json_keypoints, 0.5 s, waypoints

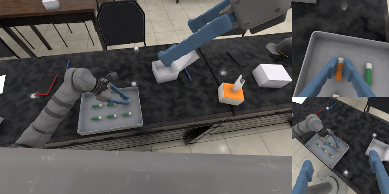R 342 -70 434, 35 53 -77, 84 -54 1, 124. L 411 116 32, 10 -59 -80, -98 -18 0, 11. Camera 87 2 611, 51 1 -86, 3 -100 0
{"right": {"points": [300.2, -134.2, 526.3, 281.6, -31.4, 433.2, 402.7, -109.3, 434.3]}, "left": {"points": [398.6, 186.8, 128.3, 395.9, 113.4, 32.2, 426.0, 118.7, 32.2]}}

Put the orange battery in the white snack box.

{"right": {"points": [300.2, -134.3, 526.3, 281.6, -31.5, 433.2, 402.7, -109.4, 434.3]}, "left": {"points": [449.5, 137.5, 218.8, 452.4, 65.7, 122.2, 472.2, 69.2, 122.2]}}
